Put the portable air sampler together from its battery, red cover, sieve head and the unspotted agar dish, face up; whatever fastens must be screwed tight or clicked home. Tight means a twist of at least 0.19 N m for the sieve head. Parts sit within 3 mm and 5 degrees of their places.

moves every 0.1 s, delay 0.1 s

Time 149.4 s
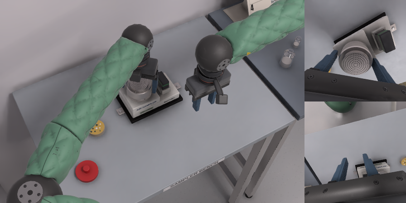C556 R536737405500600500413500450040e650672457 L489760436500600500599500486090e441705319

L501499500500458500500e502501505
L501499500500457500500
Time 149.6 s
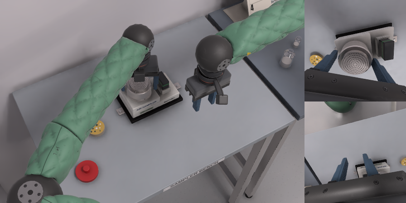C556 R536737405500600500413500450040e650672457 L489760436500600500599500516090e441705320

L501498499500458500500
L502498499500458500500e502501505
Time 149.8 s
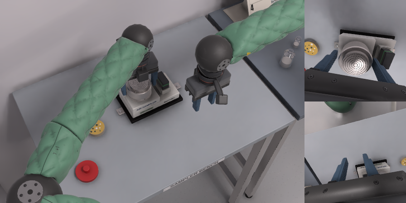C556 R536737405500600500413500450040e650672457 L489760436500600500588500547090e441704319

L501498499500461501500
L502497500500475501500
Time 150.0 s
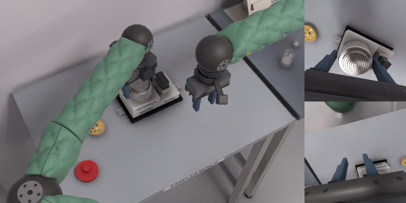C556 R536737405500600500413500450040e650672457 L489760436500600500569500572090e441704319

L502498500500491500500
hold
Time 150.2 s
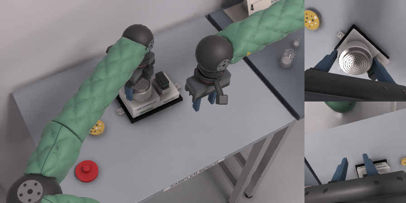C556 R536737405500600500413500450040e650672457 L489760436500600500552501585090e441703319

L501499500500500500480
L501498500
